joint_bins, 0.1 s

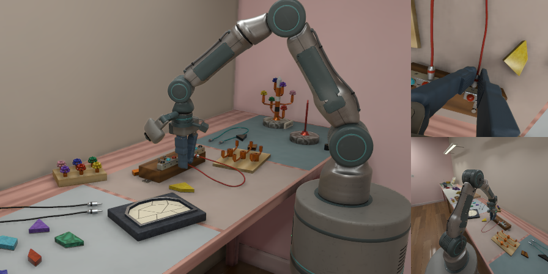R joints -20 25 107 -4 49 26, 510 159 52, -2 -6 -100, 7 100 -6, 8. Torso joints 101. Base. Camera -299 1431 604, 48 -83 -29, -86 -51 3

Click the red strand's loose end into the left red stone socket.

128 129 127 128 128 128 21 128 128 128 128
